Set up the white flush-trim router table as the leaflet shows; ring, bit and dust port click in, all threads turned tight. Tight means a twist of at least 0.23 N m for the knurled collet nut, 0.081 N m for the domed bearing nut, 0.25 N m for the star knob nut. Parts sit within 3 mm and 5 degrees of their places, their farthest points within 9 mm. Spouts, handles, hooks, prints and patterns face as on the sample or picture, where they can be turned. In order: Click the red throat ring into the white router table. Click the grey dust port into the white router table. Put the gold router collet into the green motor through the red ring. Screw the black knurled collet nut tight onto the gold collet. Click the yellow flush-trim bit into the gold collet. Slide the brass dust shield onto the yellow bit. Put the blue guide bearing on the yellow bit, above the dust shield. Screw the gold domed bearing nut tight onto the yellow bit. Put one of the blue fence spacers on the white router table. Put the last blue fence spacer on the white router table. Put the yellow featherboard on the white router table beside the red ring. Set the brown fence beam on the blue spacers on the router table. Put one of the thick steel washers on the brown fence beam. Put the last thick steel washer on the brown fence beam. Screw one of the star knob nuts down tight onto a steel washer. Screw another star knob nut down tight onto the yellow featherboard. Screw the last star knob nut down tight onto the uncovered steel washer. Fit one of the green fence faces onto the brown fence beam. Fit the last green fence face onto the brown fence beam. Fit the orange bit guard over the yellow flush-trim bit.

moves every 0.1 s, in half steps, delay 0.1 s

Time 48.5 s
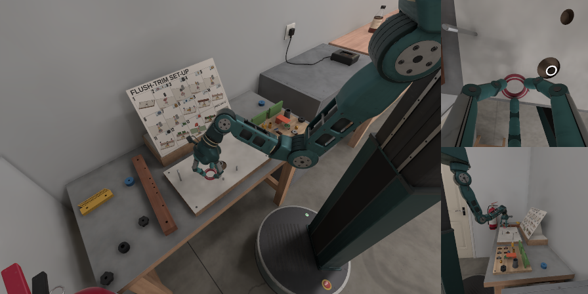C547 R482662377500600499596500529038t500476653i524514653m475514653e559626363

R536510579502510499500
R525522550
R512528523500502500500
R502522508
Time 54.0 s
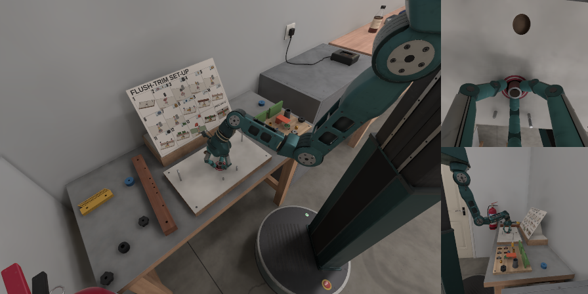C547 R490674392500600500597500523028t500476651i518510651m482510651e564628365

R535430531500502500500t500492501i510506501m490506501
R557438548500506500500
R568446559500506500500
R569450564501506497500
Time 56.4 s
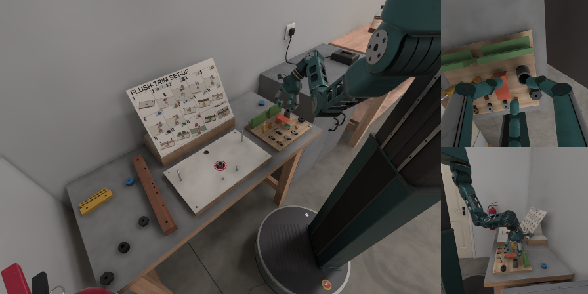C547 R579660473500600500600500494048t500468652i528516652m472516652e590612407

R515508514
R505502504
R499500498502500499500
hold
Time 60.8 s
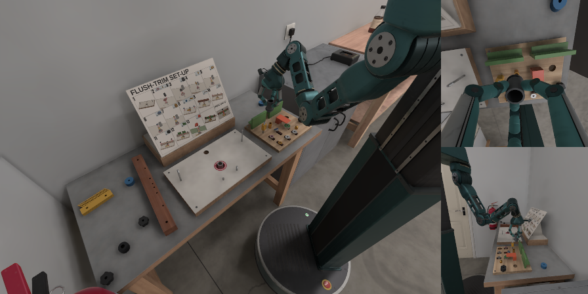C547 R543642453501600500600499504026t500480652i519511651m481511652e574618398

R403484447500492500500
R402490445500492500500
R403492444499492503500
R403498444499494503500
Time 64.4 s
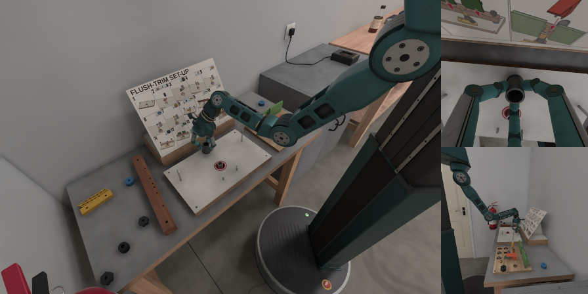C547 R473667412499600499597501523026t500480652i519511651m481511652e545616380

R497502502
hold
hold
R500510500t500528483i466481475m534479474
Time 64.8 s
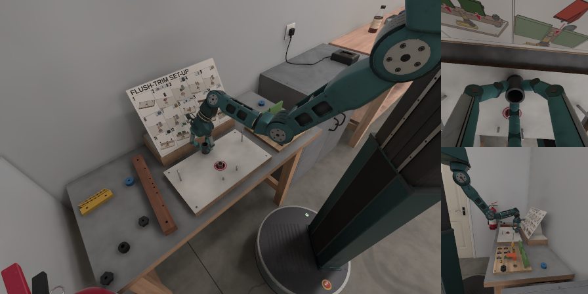C547 R472668412500600499597500523026t500480652i519511651m481511652e544616380

R500520500t500531481i463479471m537478470
R500524500t500531480i463479470m538478469
R500524500
R500532500
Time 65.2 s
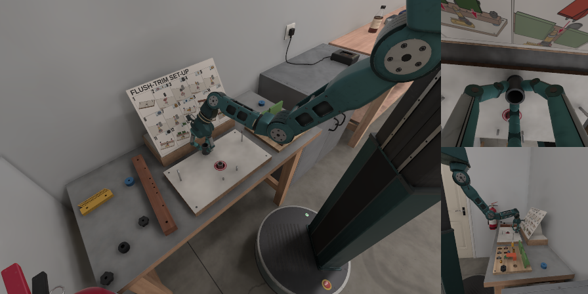C547 R472669412499600500597501523025t500481651i518511651m481511651e544616380

R500538500
R501538502
hold
hold
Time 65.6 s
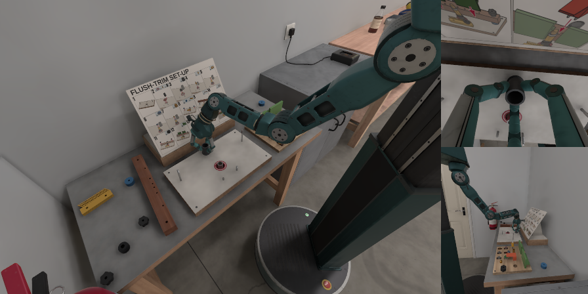C547 R472670412498600500597502523025t500481651i518510650m481511650e544616380

R498524501
R500514500
R498502501
R498494501
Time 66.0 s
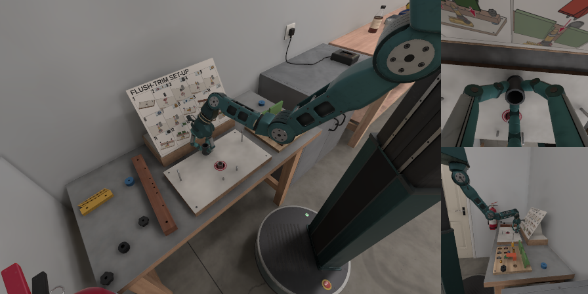C547 R473670412499600500597501523025t500481651i518510650m481511651e544616380

R498492501
hold
hold
R498496501t500524487i471483480m530482480
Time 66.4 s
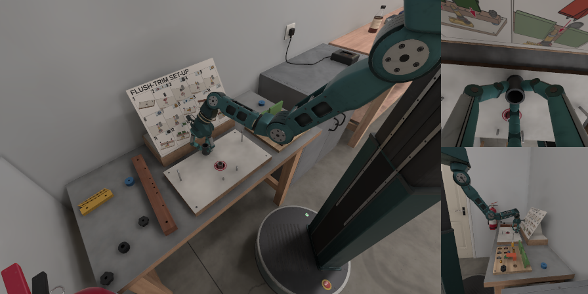C547 R473669412500600499597500523025t500481651i518511651m481511651e544616380

R498500501t500509496i489494495m511493495
Rt500499500i500500501m500500501
Rt500499500i501500500m499500500
Rt500499499i501501499m499500499
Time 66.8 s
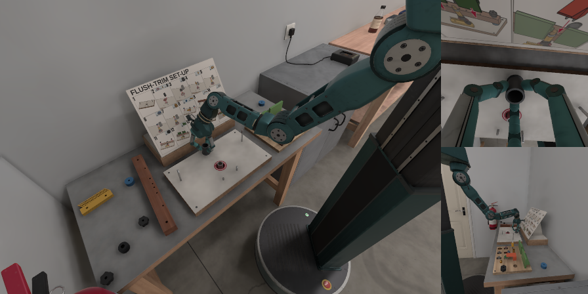C547 R472669412500600499597501523029t500479652i520512652m479512652e544616380

Rt500498499i501501499m499501499
Rt500496499i503502499m498501499
Rt500497500m498501499
R502500499i501501500
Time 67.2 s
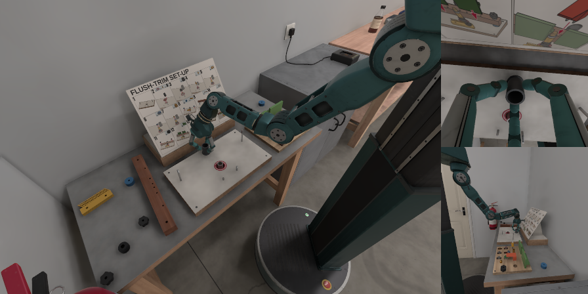C547 R472669412500600499597501523036t500475651i523513651m477513651e544616380

R502486499t500499501m499500501
R502470499t500497501i501501501
R504448502t500497501i502501501m499501501
R510436505t500500501i501500501m501500500
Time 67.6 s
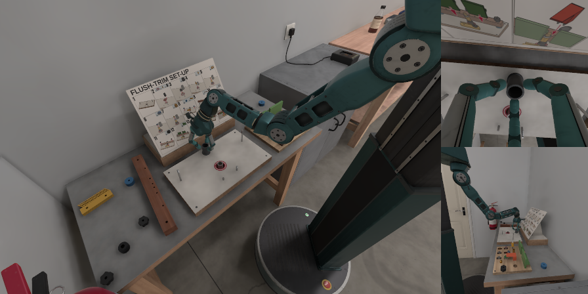C547 R473663412499600499597501523038t500473652i524514651m476514652e544616380

R535442519500502500500t500503501i498499501m503498500
R561456531
R580468540500504500500t500503499i497498499m504498499
R587474544500504500500t500513495i484491493m515491493
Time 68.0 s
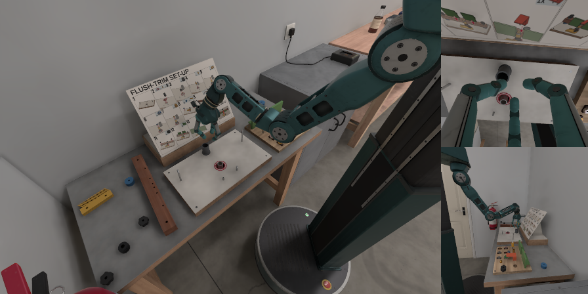C547 R486652419499600500598501521031t500477652i521512652m480512651e549618382

R591478546499504498500t500499500i499500500m500500501
R591480546499504498500t500496502m497502502
R592482548499504498500
R591486546499504498500t500498501
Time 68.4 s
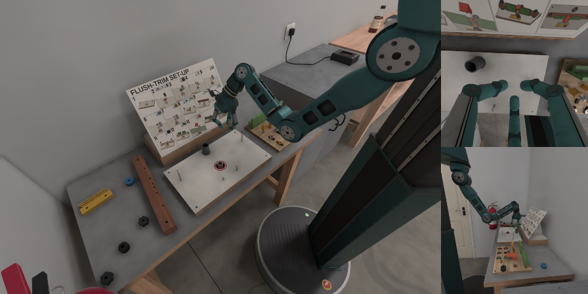C547 R503649428499600499598501519030t500476653i520511652m480511652e558620385

R591492546501504497500
R592498548501504497500
R592506548500504500500
R592512548500504500500
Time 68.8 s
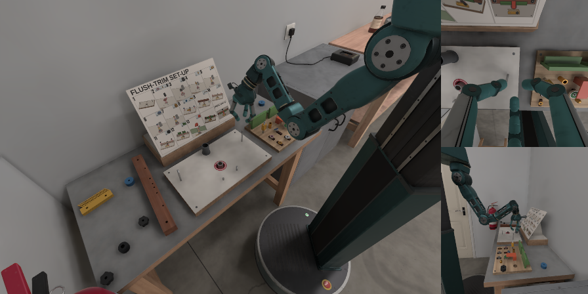C547 R525648439499600500599501515032t500476653i521512652m479512652e566621389

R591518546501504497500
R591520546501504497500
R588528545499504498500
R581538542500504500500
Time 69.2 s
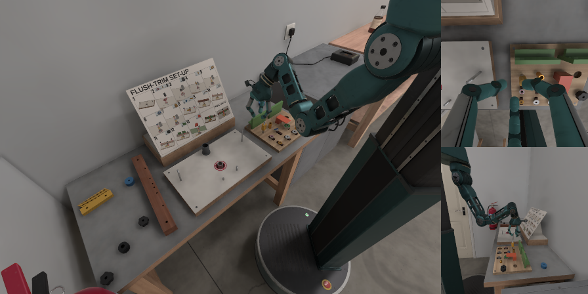C547 R541652448499600499599501513032t500476653i521512652m479512652e574621392

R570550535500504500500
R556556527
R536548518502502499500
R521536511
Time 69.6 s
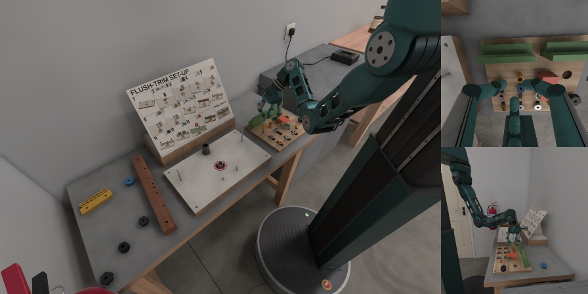C547 R554663454499600499599501511032t500476653i521512652m479512652e579621392

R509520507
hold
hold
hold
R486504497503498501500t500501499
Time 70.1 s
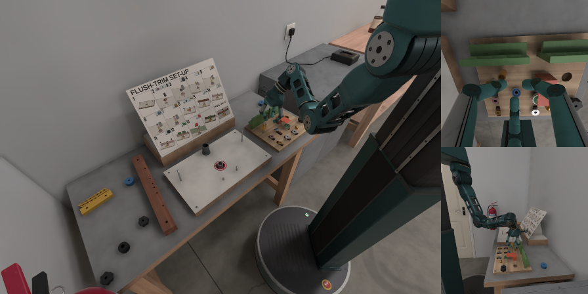C547 R555665455499600500599501511032t500476653i521512652m479512652e580621392

R473512493507496503500t500505498i496497498m505497498
R464524491508494505500t500502500i499499500m501499500
R467530492508494505500t500501499i498499499m502499499
R478532495t500505498i493496497m507496497
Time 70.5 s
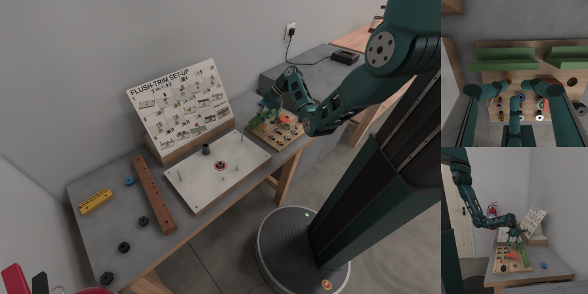C547 R548670453497600505599503514027t500479652i519511651m482511652e578623389

R492526498t500499501i501501501m499500501
R500516500501500502500t500503500i496498499m504498499
Rt500507497i492495496m509495496
Rt500500501i500500501m500500501
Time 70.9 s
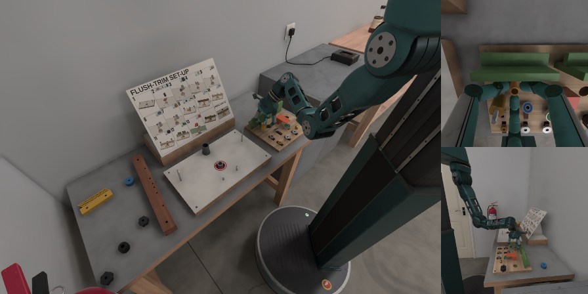C547 R547674453496600505599503515016t500483651i514508650m487508650e578623388

Rt500498502i505503503m495503503
Rt500500501i500500501m500500501
Rt500508497i491495496m510494496
Rt500512494i484491492m516491491
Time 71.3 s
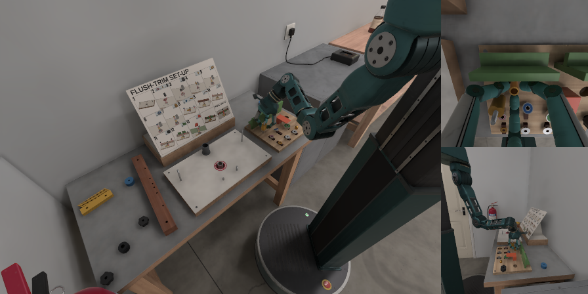C547 R547673453496600505599503515015t500484651i514508651m487508651e578623388

Rt500498501i503502502m498501501
Rt500502500i498499500m502499499
Rt500507497i492495496m508495496
Rt500511495i486492492m513492493
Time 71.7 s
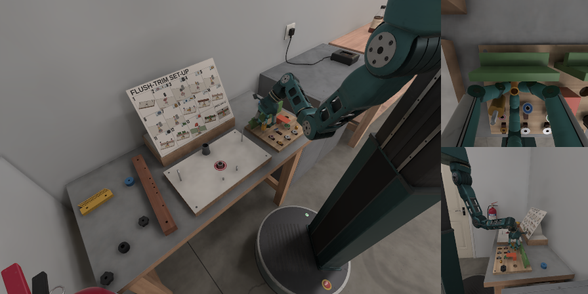C547 R547673453496600505599503515015t500484651i514508651m487507651e578623388

hold
Rt500510495m513492493
hold
hold
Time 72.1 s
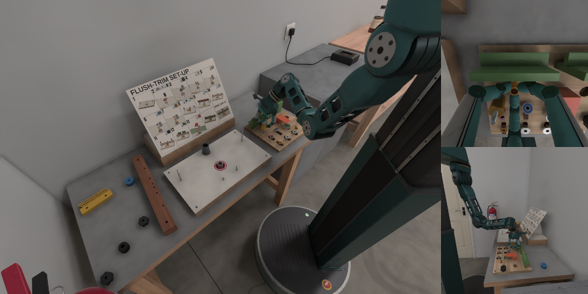C547 R547674453496600505599503515012t500485651i513507650m489507651e578623388

R500496500t500505498i493496497m506496497
R500494500t500500501i499500500m500500499
Rt500499500i501500500m499500500
Rt500499500i501501500m499501500
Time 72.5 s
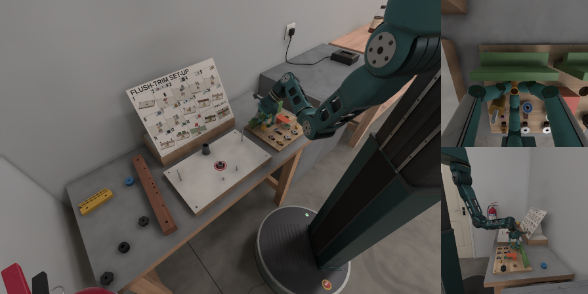C547 R547673453496600505599503515015t500484652i514508651m487507651e578623388

Rt500498499i502501499m499501499
hold
Rm499501500
Rt500499500i501501501m497501501
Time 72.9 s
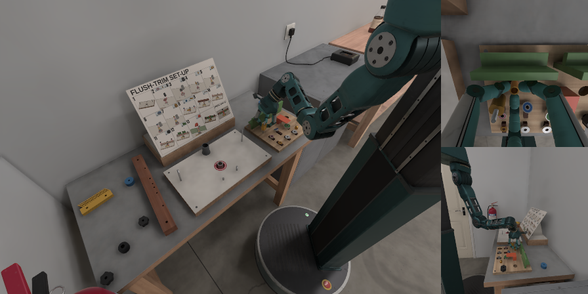C547 R547673453496600505599503515018t500482651i515509650m486508651e578623388

Rt500498501i502501502m497502502
Rt500498501m497502501
Rt500498501i502501501
Rm498501501
hold
Rt500499500
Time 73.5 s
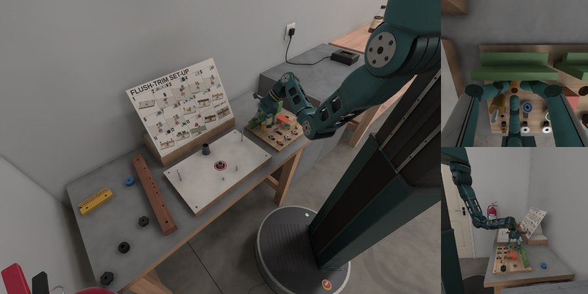C547 R547673453496600505599503515026t500479652i518510652m482511653e578623388

hold
R500498500
R500486500
R500472500
R500466500
R500468500
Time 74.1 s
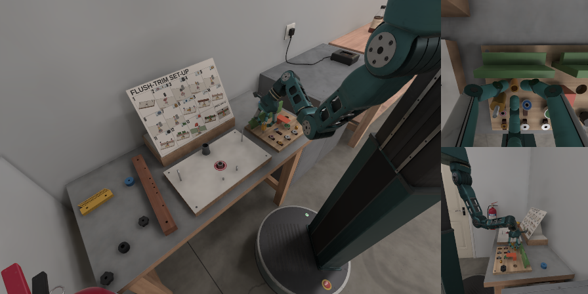C547 R547668453496600506599503515026t500479652i518510652m482511653e578623388

R500480500
hold
hold
hold
R498510501
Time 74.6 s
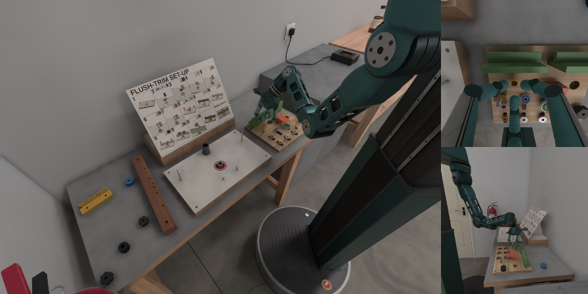C547 R547666453496600505599503515026t500479652i518510652m482511653e578623389

R499520503
R499526503
R500528500
R500526500
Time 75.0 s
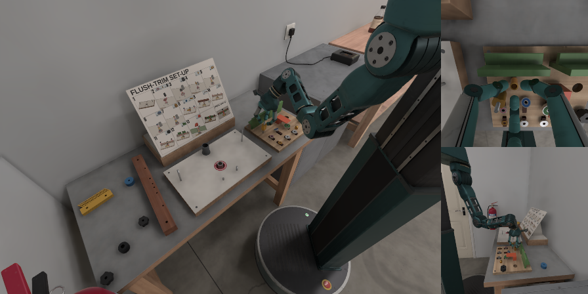C547 R547670454496600505599503515026t500479652i518510652m482511653e578623389

R500520500
R500512500
hold
hold
